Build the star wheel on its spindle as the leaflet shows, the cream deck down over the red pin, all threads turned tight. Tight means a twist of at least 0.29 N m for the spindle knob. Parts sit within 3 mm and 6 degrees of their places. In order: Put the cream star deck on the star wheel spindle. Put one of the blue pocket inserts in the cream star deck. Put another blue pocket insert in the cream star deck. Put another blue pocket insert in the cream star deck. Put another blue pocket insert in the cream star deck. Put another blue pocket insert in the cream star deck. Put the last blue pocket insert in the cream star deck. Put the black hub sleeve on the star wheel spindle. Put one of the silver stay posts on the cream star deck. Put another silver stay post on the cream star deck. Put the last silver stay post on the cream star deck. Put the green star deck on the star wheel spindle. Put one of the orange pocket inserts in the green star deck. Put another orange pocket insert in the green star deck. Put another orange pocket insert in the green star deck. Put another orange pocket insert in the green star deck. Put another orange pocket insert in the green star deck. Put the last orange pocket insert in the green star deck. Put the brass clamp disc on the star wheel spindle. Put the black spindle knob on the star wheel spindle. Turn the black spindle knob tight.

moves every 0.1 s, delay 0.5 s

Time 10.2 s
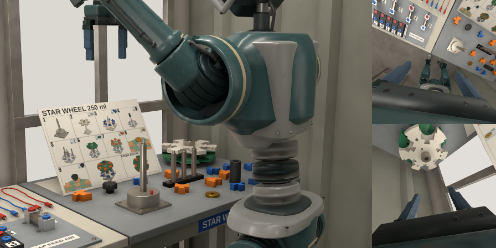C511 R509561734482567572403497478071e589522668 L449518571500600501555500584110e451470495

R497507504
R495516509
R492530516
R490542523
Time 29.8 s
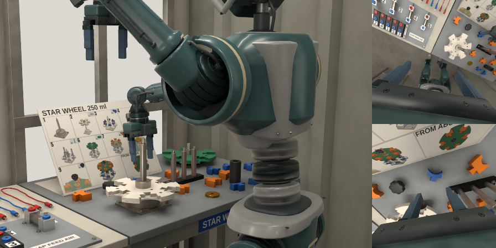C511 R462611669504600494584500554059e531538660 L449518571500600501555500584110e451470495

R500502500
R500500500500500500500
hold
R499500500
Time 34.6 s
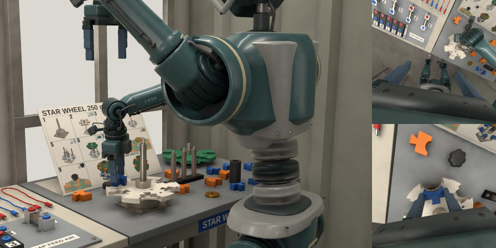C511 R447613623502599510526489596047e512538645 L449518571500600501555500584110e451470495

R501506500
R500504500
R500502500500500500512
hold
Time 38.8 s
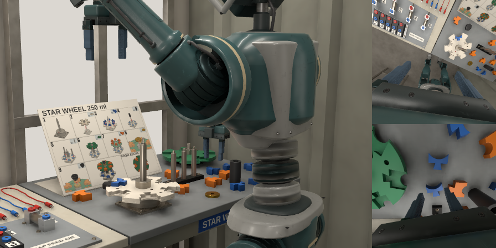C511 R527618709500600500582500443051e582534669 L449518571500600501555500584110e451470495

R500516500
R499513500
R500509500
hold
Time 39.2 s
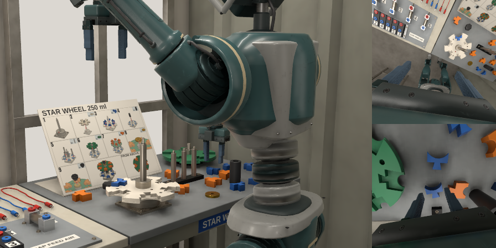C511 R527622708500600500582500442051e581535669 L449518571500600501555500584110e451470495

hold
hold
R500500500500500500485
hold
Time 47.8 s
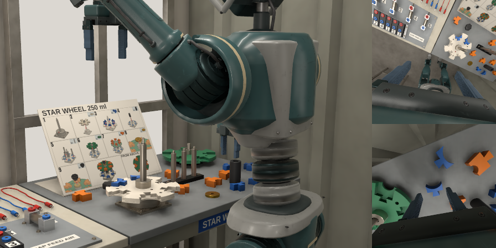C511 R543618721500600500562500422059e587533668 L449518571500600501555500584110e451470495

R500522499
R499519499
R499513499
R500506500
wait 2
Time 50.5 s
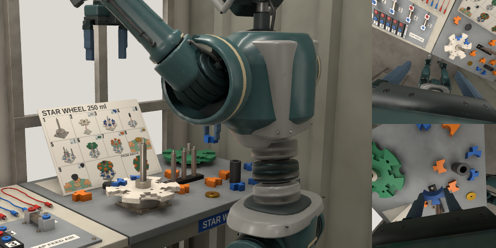C511 R520592690500600500561501421047e590527667 L449518571500600501555500584110e451470495

R471487462500457500500
R472487464500453500500
R473488464500452500500
R473488464499452500500e465494498
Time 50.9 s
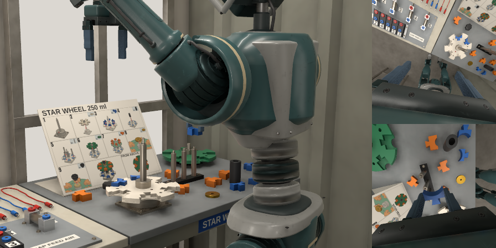C511 R504582670500600500575500434047e579525670 L449518571500600501555500584110e451470495

R472488465500451500500e465493497
R472488465500451500500e464493495
R473489465500452500500e464495493
R473489465500452500500e464495491
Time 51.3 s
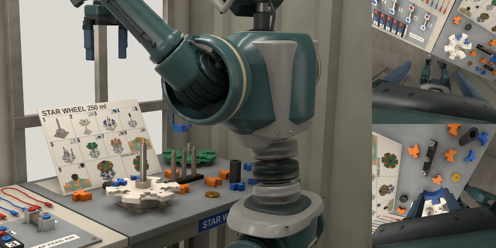C511 R492577654500600500600500493047e565524670 L449518571500600501555500584110e451470495

R473490465500451500500e462495488
R473493464500451500500e462497486
R472496464499451500500e463499484
R472499465499452500500e464500482
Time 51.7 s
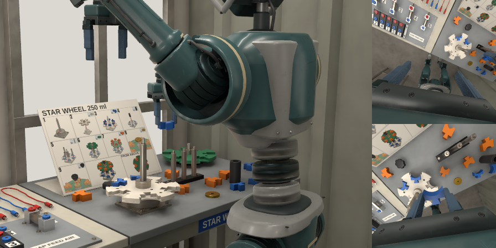C511 R481572640500600500581500559047e550521668 L449518571500600501555500584110e451470495

R473502466500453500500e465502480
R475509467500455501500e467504479
R477519470500459501500
R482534477500467501500
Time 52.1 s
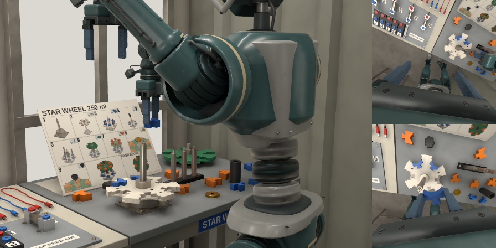C511 R470569625500600500523500597047e534519662 L449518571500600501555500584110e451470495

R486548483500475500500
R490559488500482500500
R492563490500486500500
R495560492500490501500
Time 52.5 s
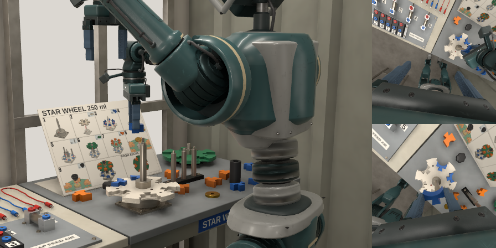C511 R459573611500600500460500592047e520521654 L449518571500600501555500584110e451470495

R496550494499493501500
R498534498
R499520499500498500500
R500509500
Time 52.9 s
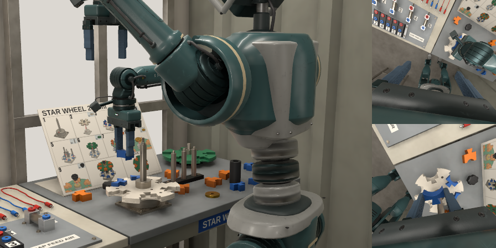C511 R454596605501600500435500576047e514533648 L449518571500600501555500584110e451470495

hold
hold
hold
R500500499502500502500
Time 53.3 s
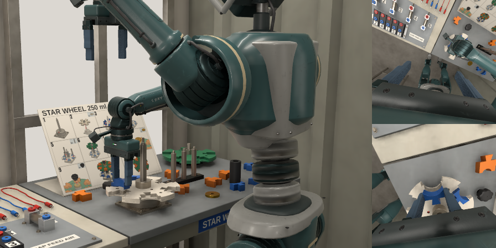C511 R453611604500600500430500571047e513541645 L449518571500600501555500584110e451470495

R500500498506500506500
R500501498507500507500
R500503499
R500504500
R501503499499500499500
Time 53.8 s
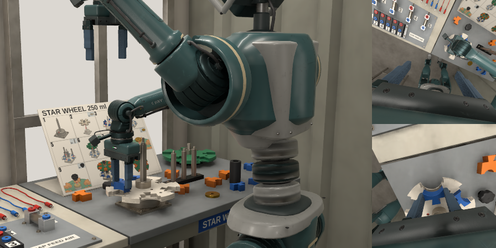C511 R453612604500600500429500571047e513541645 L449518571500600501555500584110e451470495

R501502499497500498500
R500502500495500495500
R499504501494500494500
R500506500496500496500
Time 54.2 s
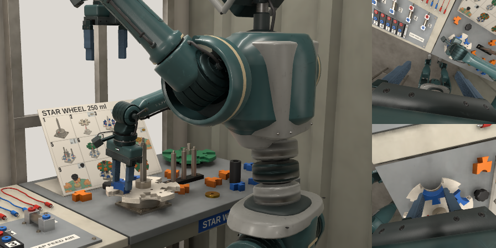C511 R453613603493599507430490570047e513541645 L449518571500600501555500584110e451470495

R500506500
R500504500
hold
R500501500500500500512
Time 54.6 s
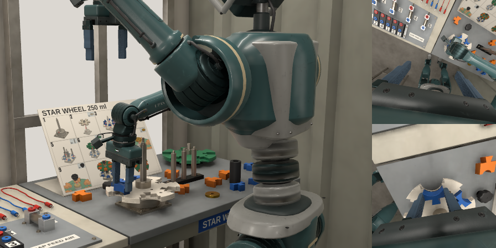C511 R453614603498600502429497571047e513542644 L449518571500600501555500584110e451470495

hold
hold
hold
hold
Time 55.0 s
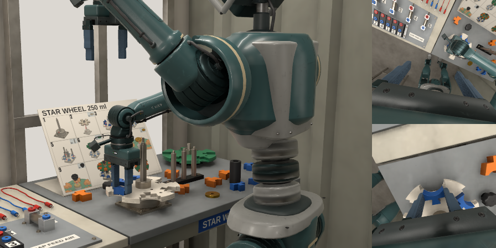C511 R453616603500600500429500571047e513543644 L449518571500600501555500584110e451470495

hold
R500493500 L497504494
R501485501 L493510485
R503471503500502500500 L486520472
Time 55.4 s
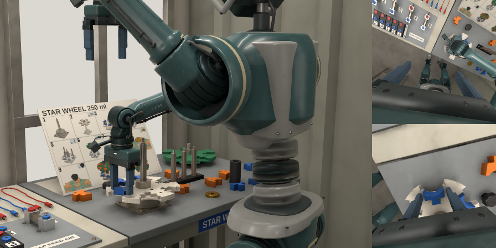C511 R453616603500600500429500571059e513543644 L449518571500600501555500584110e451470495

R506459505500505500500 L481528462e490517463
R510447509500509500500 L477536455e491522456
R515442513500512499500 L476539452e492527454
R520442517500516499500 L476543451e493532454
R524449520500519499500 L476544453e494539456
R530467525500523500500 L478542457499499500500e495543461
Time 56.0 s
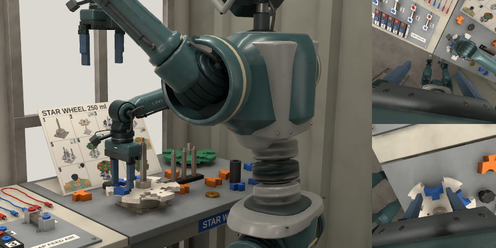C511 R454608604500600500431500572059e514538647 L445524563500600501555500584110e448475485

R534488528500526500500 L481538462e498542466
R534514529500527499500 L486529472e500533476
R531536526500525499500 L491519483
R525548521500520499500 L496509492
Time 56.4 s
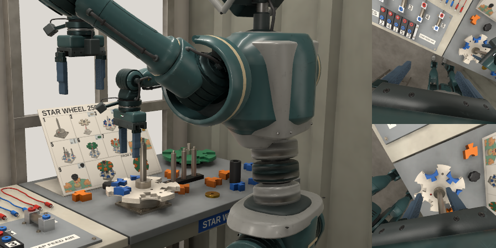C511 R461584609500600500446500584059e522526655 L435541543500600501555499584110e445488466

R519548515500514500500
R512537509500509500500e512512503
R507524505500505500500e506507501
R502511503500502500500
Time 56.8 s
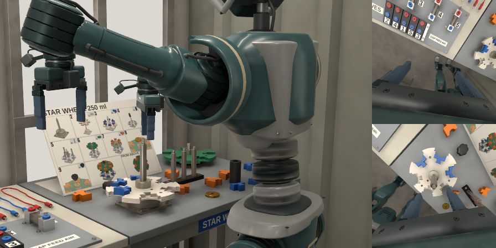C511 R474583621500600500479500598059e537528664 L428555529500600500554500584110e445502455

R501504501500501500500
hold
hold
B500500499
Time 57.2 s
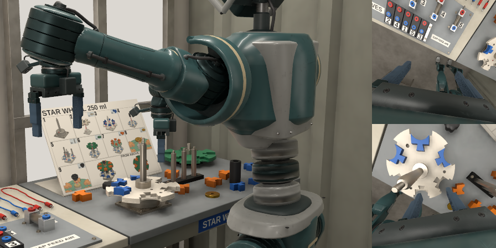C511 R481600626500600500498500600059e544534666 L427557527500600500554500584110e445503454

B498497489
B495491472
B492485454
B491482443
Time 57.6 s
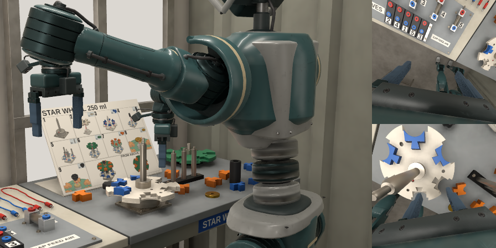C511 R482602627500600500500500600059e544534666 L427557527500600500554500584110e445503454

B491482442
B492484451
B494490468
hold
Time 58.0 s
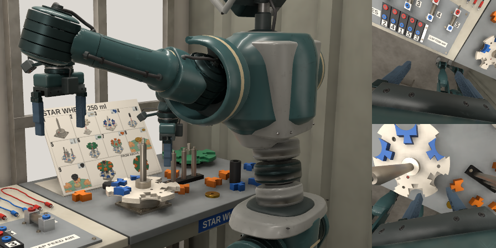C511 R491602633500600501507499600059e556534668 L430557537500600500560500580110e442503463

hold
hold
hold
hold
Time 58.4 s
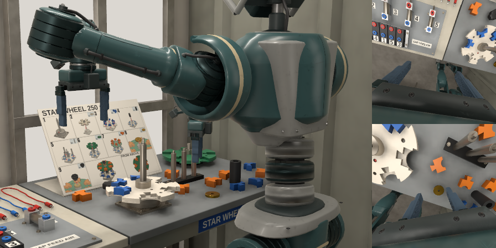C511 R512602644500600500521500598059e581534668 L438556558500600500571500571110e439502483

hold
hold
hold
L500500500
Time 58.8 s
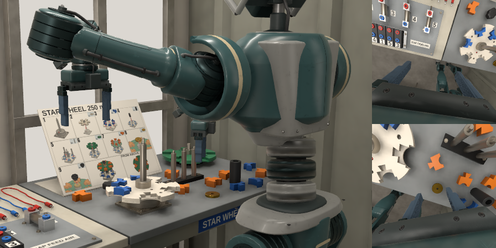C511 R512602643500600500521500598059e581534668 L437557558500600500571500571110e439503482

hold
hold
R505501503500503500500 L500500500
R512503506500508500500
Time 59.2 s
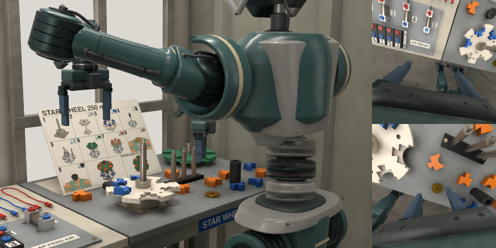C511 R512602643500600500521500598059e581534668 L437557558500600500571500571110e439502482

R526507513500517500500
R538511520500526500500
R548516526500533500500
R553520528500536500500
R549524526500533500500
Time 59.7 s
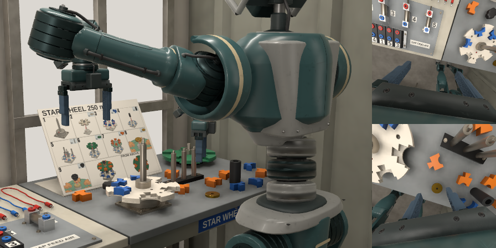C511 R513602644500600500524500597059e584535668 L437557558500600500571500571110e439503482

R539525520500527500500
R526522514500518500500
R514515508500510500500
R505509503
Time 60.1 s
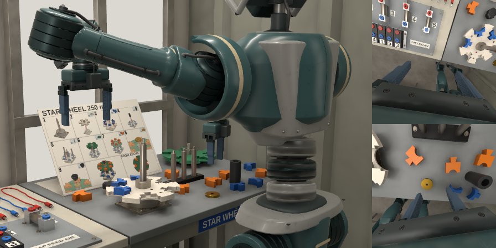C511 R527606651500600500554500584059e598535668 L437557558500600500571500571110e439503482

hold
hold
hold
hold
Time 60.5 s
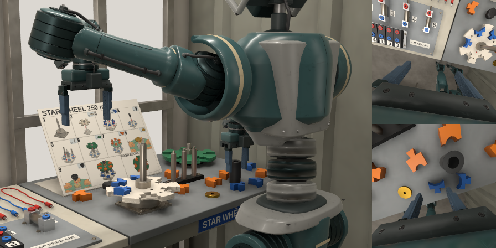C511 R544617660500600500583500556059e615537664 L437557558500600500571500571110e439503482

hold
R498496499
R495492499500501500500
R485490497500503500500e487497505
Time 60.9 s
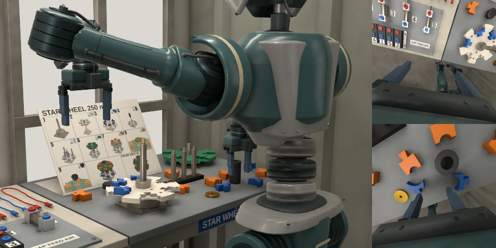C511 R545618661500600500584500554059e615537664 L437557558500600500571500571110e439503482

R476492496500505500500
R470499495500506500500
R471506495500506500500
R480509495
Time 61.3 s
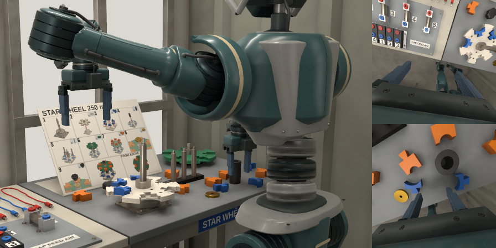C511 R545617661500600500584500555059e614537664 L437557558500600500571500571110e439502482

R490508498500502500500
R497505500
R499502500
hold
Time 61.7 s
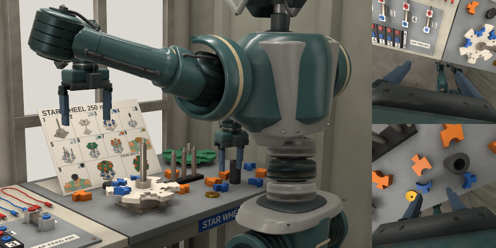C511 R534615659500600500588500548059e604538667 L437557558500600500571500571110e439503482

hold
R500505500
R500511500
R500519499
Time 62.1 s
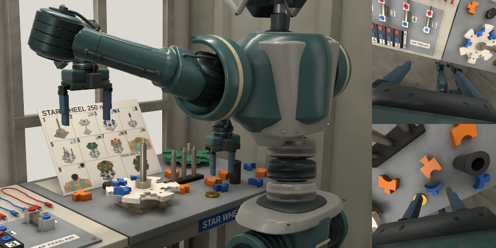C511 R530618658500600500589500546059e601540667 L437557558500600500571500571110e439503482

R499522499
R499519500
R499512500
R500506500
hold
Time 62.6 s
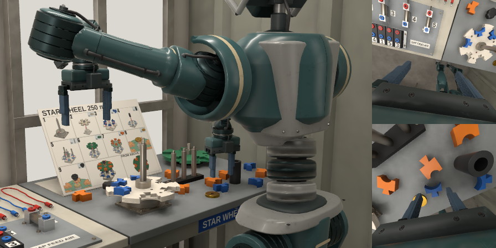C511 R530621658500600500589500546059e600542667 L437557558500600500571500571110e439503482

hold
R500500500500499500477
hold
R500500500500500500500
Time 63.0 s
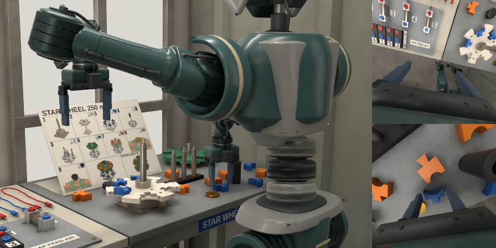C511 R530628658500600500589500546059e598545666 L437557558500600500571500571110e439503482

hold
hold
hold
R500494500
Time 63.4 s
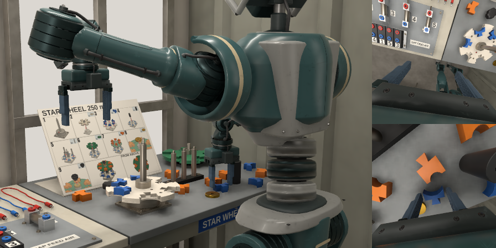C511 R530628658500600500588500547050e598545666 L437557558500600500571500571110e439503482

R499487500500499500500
R496477497500494500500
R492470491500488500500e496485504
R485466483500477500500
R478467477500468500500
